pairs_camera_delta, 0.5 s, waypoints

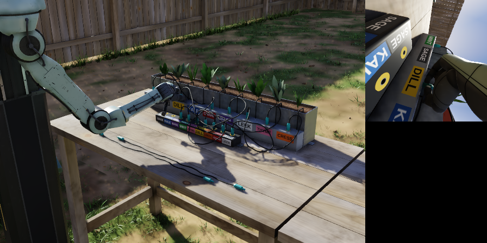R -3 -120 2053, 71 16 68, -61 -36 71, 0, tips 17 43 128, 25 67 132, 8 54 75, -14 51 67. Base. Camera 760, -3 -92 -38

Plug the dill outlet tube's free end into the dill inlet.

position x=-7 y=+1 z=-3 rotation rx=-0.6 ry=-0.3 rz=+0.2 grip=+3 thumb thumb_x=+0 thumb_y=-2 thumb_z=+0 index index_x=-1 index_y=+2 index_z=+0 middle middle_x=+0 middle_y=+0 middle_z=-1 ring ring_x=+0 ring_y=+0 ring_z=+0 | base forward=+0 left=+0 turn_left=+0.0
